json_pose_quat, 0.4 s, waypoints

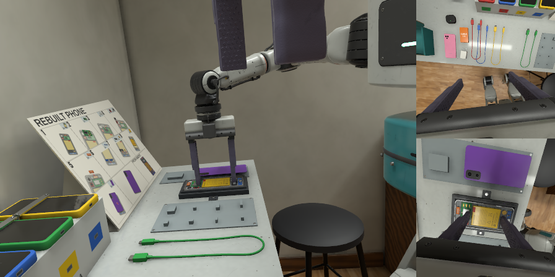R 377 -430 33, 0 0 -100, -97 23 0, 85. L 422 126 326, 0 0 -100, 0 -100 0, 128. Camera 494 344 313, -14 -97 -21, -98 16 -11
{"right": {"position": [0.377, -0.430, 0.033], "rotation": [0.001, -0.620, 0.785, 0.001], "gripper": 0.085}, "left": {"position": [0.422, 0.126, 0.326], "rotation": [0.000, 1.000, 0.000, 0.000], "gripper": 0.128}}

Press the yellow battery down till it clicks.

{"right": {"position": [0.377, -0.430, 0.038], "gripper": 0.079}, "left": {"rotation": [0.000, 1.000, 0.001, 0.000]}}
